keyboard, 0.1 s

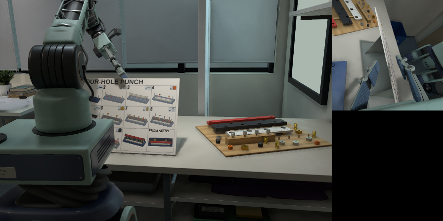R -182 157 1228, 50 71 -50, -15 -50 -85, 50. Base. Camera 439, -1 25 97, 100 2 0

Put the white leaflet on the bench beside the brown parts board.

> d3 f5 s4
